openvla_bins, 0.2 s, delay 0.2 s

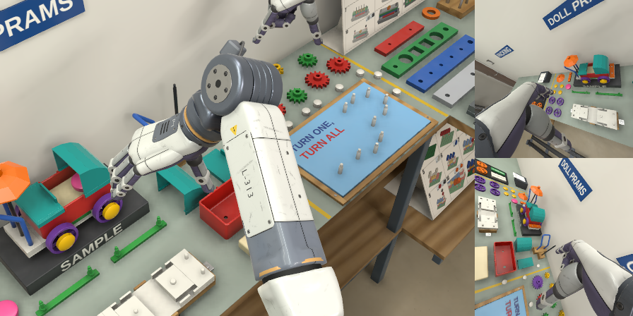R 95 -228 1180, -3 66 75, -100 -2 -2, 72, tips 15 -12 123, 15 106 124, 6 44 75, -10 40 66, -21 39 60. L -100 34 860, -1 68 73, 100 7 -5, 96, tips 15 12 123, 21 -106 124, 4 -106 125, -13 -107 122, -28 -104 102. Base. Camera 1074, 1 -68 -73

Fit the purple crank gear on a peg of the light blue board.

119 132 136 133 117 124 190 128 128 128 128 128 128 128 128 128 128 128 128 128 128 128 128 128 128 128 128 128 255 128 128 128 128 128 128 128 128 128 128 128 128 128 128 128 128 128 128
